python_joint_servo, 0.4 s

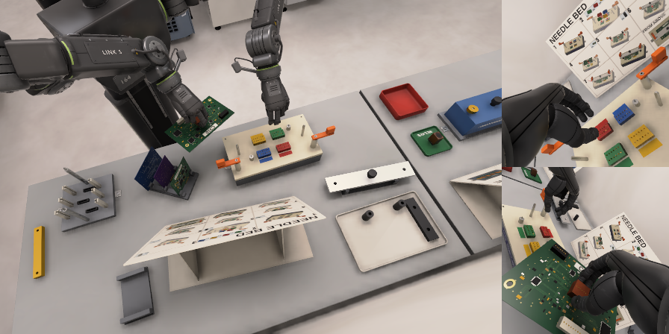R joints 133 17 -117 132 76 -67 116, 399 -10 215, 0 0 -100, 100 1 0, 17, tips 13 23 105, 21 52 106, 6 53 105, -9 36 47, -19 35 42. L joints 109 50 -110 110 78 -49 37, 540 140 191, 0 0 -100, -86 50 0, 16, tips 13 -25 104, 20 -54 106, 6 -54 105, -8 -34 56, -18 -32 50. Torso joints 737. Base. Camera 848 -222 794, -35 30 -89, 73 68 -7
right.servo_j([2.313, 0.303, -2.043, 2.301, 1.327, -1.177, 2.017])
right.gripper.move(0.017)
right.move_thumb(0.013, 0.023, 0.105)
right.move_index(0.021, 0.052, 0.106)
right.move_middle(0.006, 0.053, 0.105)
right.move_ring(-0.009, 0.036, 0.047)
right.move_little(-0.019, 0.035, 0.042)
left.servo_j([1.910, 0.869, -1.925, 1.928, 1.362, -0.859, 0.648])
left.gripper.move(0.016)
left.move_thumb(0.013, -0.025, 0.104)
left.move_index(0.020, -0.054, 0.106)
left.move_middle(0.006, -0.054, 0.105)
left.move_ring(-0.008, -0.034, 0.056)
left.move_little(-0.018, -0.032, 0.050)
torso.move(0.737)
base.move(0.000, 0.000, 0.000)

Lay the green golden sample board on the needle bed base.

right.servo_j([2.277, 0.268, -2.089, 2.311, 1.257, -1.166, 2.089])
right.gripper.move(0.002)
right.move_thumb(0.015, 0.038, 0.100)
right.move_index(0.019, 0.044, 0.103)
right.move_middle(0.005, 0.047, 0.103)
right.move_little(-0.018, 0.035, 0.042)
left.servo_j([1.909, 0.870, -1.925, 1.929, 1.360, -0.857, 0.649])
left.move_ring(-0.009, -0.034, 0.055)
left.move_little(-0.017, -0.032, 0.050)
